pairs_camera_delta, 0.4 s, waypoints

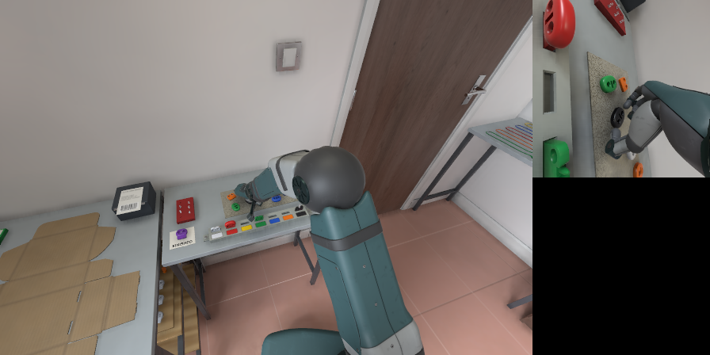R -62 89 883, 25 42 87, -81 -40 42, 29, tips 16 16 107, 16 77 107, 6 44 74. Base. Head 7 44. Camera 683, 0 -72 -69

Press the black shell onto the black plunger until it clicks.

position x=+0 y=+2 z=+5 rotation rx=+0.1 ry=-0.1 rz=+0.0 grip=-5 thumb thumb_x=+1 thumb_y=+6 thumb_z=-1 index index_x=+0 index_y=-5 index_z=+0 middle middle_x=+0 middle_y=+0 middle_z=+0
